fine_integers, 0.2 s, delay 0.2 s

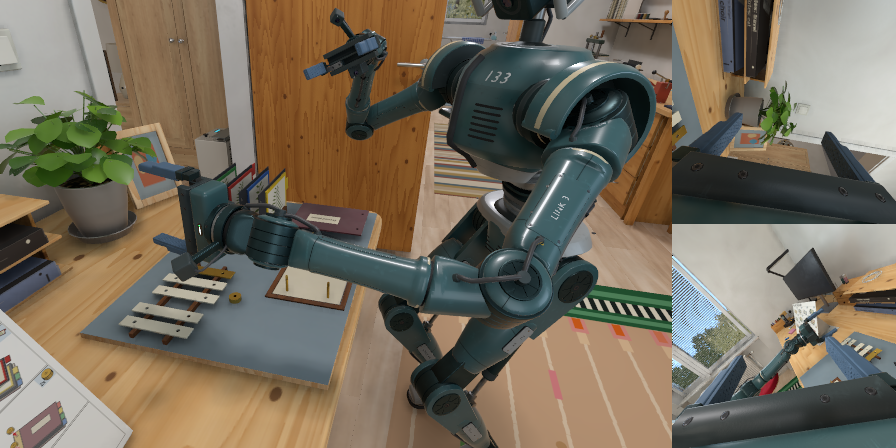R 396 -65 1171, 58 81 -7, 71 -55 -43, 110. L 709 151 991, 79 -61 2, -2 -1 100, 110. Base. Camera 559 716 1255, -19 -85 -48, -98 21 3
39615,-6481,117050,-17617,-4474,-12987,11000,70888,15135,99116,14453,6938,7350,11000,0,0,0

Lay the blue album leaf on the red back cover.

39606,-6482,117038,-17618,-4477,-12986,11000,70118,14186,92997,20244,1760,9941,11000,-11,11,-1
